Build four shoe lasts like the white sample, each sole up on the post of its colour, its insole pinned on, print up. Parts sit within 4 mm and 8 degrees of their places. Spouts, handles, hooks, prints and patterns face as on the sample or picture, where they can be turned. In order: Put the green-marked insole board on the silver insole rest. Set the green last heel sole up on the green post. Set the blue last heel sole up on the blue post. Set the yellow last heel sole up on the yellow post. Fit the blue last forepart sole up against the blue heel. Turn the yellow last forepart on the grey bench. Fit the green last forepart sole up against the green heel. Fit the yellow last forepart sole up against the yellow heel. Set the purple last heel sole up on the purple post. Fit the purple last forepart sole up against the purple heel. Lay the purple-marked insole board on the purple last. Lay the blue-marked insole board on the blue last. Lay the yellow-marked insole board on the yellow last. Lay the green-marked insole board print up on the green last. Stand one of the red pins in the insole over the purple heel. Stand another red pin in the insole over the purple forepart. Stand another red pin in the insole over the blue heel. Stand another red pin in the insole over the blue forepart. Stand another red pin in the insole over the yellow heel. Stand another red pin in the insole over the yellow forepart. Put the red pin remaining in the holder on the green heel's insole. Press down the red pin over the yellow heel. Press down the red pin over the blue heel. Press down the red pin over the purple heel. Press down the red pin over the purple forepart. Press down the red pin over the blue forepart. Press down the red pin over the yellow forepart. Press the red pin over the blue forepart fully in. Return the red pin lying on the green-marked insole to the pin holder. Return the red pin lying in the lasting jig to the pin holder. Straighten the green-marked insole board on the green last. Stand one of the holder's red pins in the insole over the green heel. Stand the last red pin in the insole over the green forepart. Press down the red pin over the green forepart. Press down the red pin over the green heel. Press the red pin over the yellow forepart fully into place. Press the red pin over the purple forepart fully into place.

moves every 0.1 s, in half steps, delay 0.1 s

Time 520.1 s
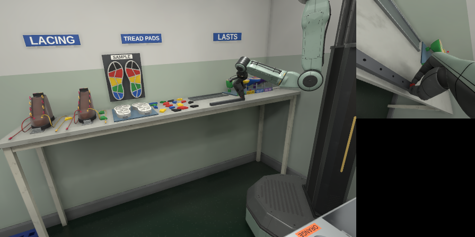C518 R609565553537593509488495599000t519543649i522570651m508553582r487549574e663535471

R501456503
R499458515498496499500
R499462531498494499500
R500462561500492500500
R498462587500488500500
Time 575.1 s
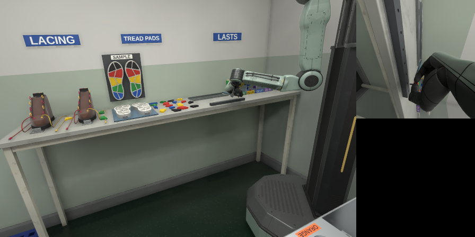C518 R602565551564564542449494586000t523542628i524567631m508553581r487550573e663535474

R502500501488500519500
R502498501491500513500
R502500501496500507500
hold
R500500500500500500500
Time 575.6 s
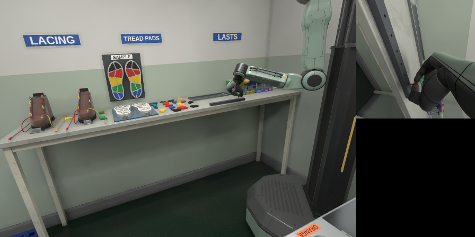C518 R602566551555575537450495586000t523542628i524567631m508553581r487550573e667535472

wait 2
R498502499
R499504497
R499506497t500502500i501497498m500500501
R500506500
R500506500
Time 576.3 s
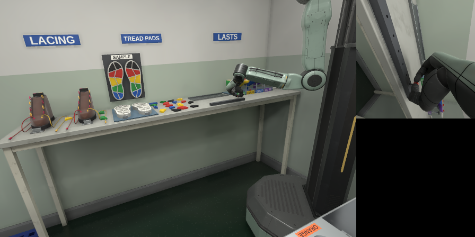C518 R602567551555575537450495586000t523542629i525567631m508553582r487550573e667535472

R500506500
R500504500
hold
hold
R500504500
R500506500
